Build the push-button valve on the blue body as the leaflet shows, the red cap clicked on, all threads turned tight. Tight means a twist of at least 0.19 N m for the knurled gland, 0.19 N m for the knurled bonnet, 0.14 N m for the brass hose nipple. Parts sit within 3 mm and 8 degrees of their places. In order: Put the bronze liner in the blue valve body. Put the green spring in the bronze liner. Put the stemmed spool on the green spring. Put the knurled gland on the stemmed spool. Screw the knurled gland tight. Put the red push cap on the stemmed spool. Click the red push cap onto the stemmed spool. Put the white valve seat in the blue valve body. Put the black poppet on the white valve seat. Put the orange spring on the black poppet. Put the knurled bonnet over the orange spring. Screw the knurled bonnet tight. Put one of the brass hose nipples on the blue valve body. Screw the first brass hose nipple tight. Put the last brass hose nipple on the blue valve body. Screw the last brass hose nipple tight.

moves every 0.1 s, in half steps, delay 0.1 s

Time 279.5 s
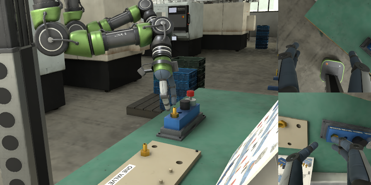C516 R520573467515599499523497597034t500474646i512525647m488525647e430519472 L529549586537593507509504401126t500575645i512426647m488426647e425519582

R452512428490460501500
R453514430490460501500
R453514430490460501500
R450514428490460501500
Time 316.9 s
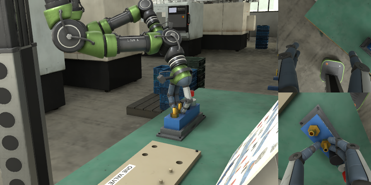C516 R533583486500600500454500589018t500482644i512517646m488517646e442517476 L529549586537593507509504401126t500575645i512426647m488426647e425519582

R498498501500456500500t500498500i500502500m500502500
R498498501500420500500t500497500i500503500m500503500
R498500501500396500500
R498498501502386499500
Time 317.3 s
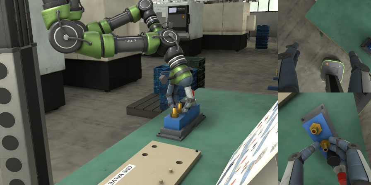C516 R533583486499600500429499570024t500479645i512520646m488519646e437518474 L529549586537593507509504401126t500575645i512426647m488426647e425519582

R500498500501386497500i500502500m500502500
R500498500501392497500t500499500i500502500m500502500
R502498499499424496500t500498500i500502500
Ri500502500m500502500
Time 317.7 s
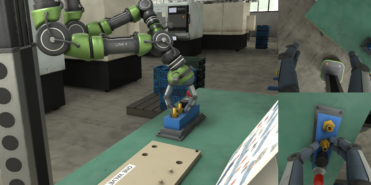C516 R533583486499600500401499511027t500477645i512521646m488521646e431519472 L529549586537593507509504401126t500575645i512426647m488426647e425519582

R499498498499488498500
Rm500501501
hold
Rt500503501i500497501m500497501
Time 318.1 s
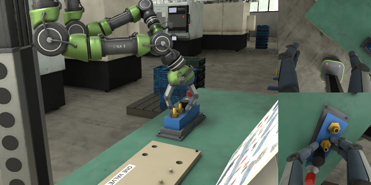C516 R533583486500600500400500501030t500476645i512523646m488523647e430519472 L529549586537593507509504401126t500575645i512426647m488426647e425519582

R496500499t500504500i500496500m500495500
R496500499500502500500m500495500
R496500499500504500500t500503499i500497499m500497499
R498500501500512500500t500512496i500491497m500491497
